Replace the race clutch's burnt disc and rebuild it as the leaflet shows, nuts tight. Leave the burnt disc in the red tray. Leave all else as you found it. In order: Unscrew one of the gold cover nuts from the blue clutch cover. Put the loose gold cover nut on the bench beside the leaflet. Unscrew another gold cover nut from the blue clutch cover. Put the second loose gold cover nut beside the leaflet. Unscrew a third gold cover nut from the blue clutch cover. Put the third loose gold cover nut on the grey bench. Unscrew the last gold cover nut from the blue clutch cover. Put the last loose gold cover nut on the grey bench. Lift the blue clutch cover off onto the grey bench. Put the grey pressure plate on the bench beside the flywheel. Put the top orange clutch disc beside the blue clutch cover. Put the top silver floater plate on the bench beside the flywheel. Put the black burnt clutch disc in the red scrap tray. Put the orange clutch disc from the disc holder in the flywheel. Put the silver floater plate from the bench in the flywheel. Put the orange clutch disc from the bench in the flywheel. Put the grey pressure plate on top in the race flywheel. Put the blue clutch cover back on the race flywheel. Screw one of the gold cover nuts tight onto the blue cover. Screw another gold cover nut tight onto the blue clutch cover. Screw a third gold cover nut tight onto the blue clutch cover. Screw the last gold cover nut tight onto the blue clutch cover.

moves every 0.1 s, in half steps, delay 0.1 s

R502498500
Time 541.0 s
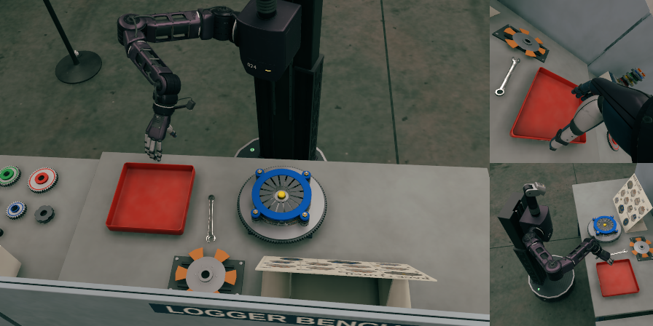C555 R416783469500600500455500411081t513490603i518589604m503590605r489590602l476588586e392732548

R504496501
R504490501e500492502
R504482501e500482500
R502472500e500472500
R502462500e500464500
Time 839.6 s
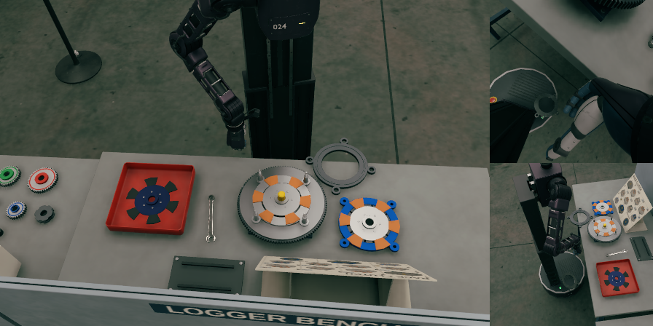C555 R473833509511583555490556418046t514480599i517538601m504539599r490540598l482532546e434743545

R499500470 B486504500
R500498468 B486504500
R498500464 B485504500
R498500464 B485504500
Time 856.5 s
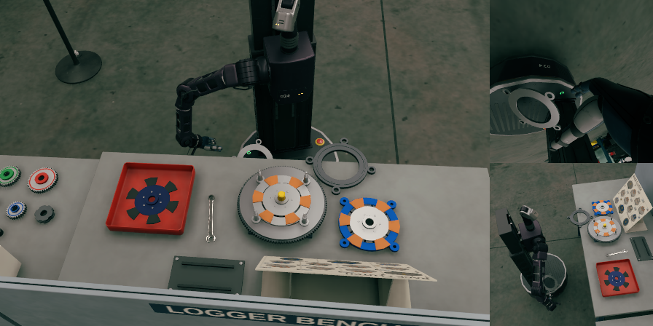C555 R436942585596527492483579558081t512489603i520589604m505589605r492534555l482533550e416847590

R502534499e492534501
R500520500e494522500
hold
hold
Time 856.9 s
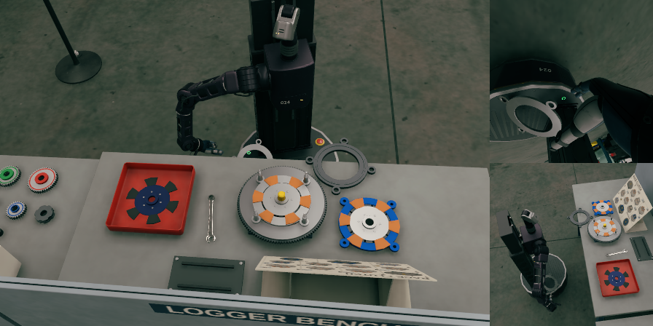C555 R436948585596527492483579558081t512489603i520589604m505589605r492534555l482533550e414853591

hold
hold
hold
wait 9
R506508500t500508501i500495501m500494500
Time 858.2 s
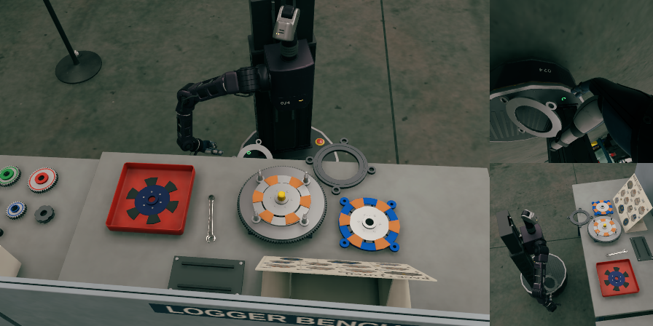C555 R436948585596527492483579558081t512489603i520589604m505589605r492534555l482533550e415853591

R511518500t500517501i500484501m500487500
R515524500i500484501m500487500
R515524500500500500500t500513500i500487500m500487500
R514524498498500501500t500513500i500488500m500488500
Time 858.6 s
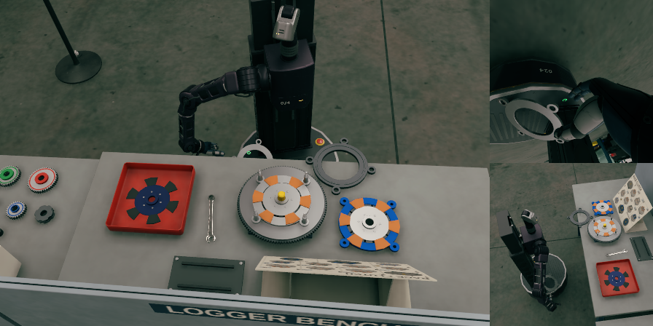C555 R438952585596527492483579558058t512505604i520574605m505577605r492534555l482533550e416856591

R515524500t500508500i500494500m500488500
R513522501498500501500t500507500i500495500m500495500
R513522501i500496500m500495500
R512524502t500504500i499497500m500499500
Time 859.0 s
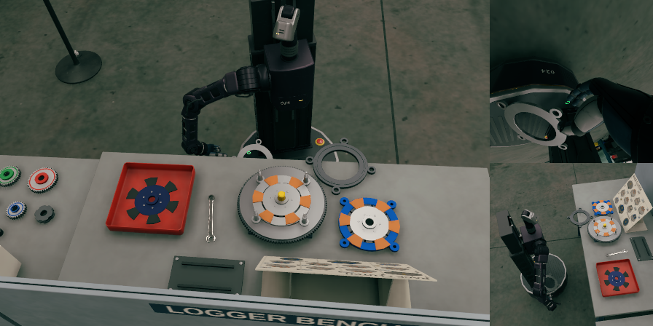C555 R441957585596527491483580557038t512515604i520565605m505566605r492534555l482533550e420862590

R513522499499500498500t501517496i499491498m500492498r500500498l500500499
R508514499t501505500i500497500m500497500r500500499l501500500
Rt500497501i500501501m500499501r500500501l500500501
R502500499r500500501
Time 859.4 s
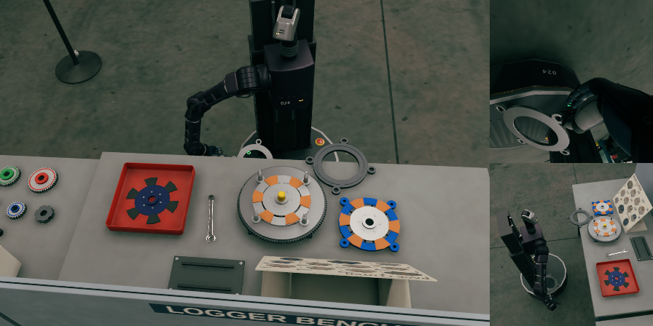C555 R442960585596526491484581557026t513522604i520560605m505561605r492534555l482533549e423865590

Ri500502500
Rt500497500
hold
hold
R500498500
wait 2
R500500500
